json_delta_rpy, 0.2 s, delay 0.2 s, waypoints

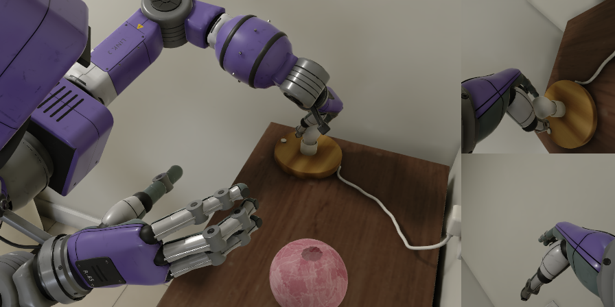R 465 15 401, 39 91 16, 82 -42 39, 96, tips 15 -12 123, 21 106 124, 4 106 125, -13 107 122. L 452 571 88, -35 22 -91, -52 -85 0, 33, tips 15 -13 124, 15 -80 125, 6 -43 74, -10 -40 66. Camera 624 -293 730, -30 71 -64, 92 39 1

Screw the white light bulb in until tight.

{"right": {"position": {"x": -0.1, "y": 0.2, "z": 0.1}, "rotation": {"roll": 0.0, "pitch": 0.0, "yaw": 0.1}}, "left": {"position": {"x": 1.6, "y": -1.1, "z": -0.2}, "rotation": {"roll": 3.0, "pitch": 5.7, "yaw": -0.3}, "thumb": {"thumb_x": 0.1, "thumb_y": 0.3, "thumb_z": 0.0}, "index": {"index_x": -0.1, "index_y": -0.2, "index_z": 0.0}, "middle": {"middle_x": 0.0, "middle_y": 0.0, "middle_z": 0.1}, "ring": {"ring_x": 0.0, "ring_y": 0.1, "ring_z": 0.0}}}
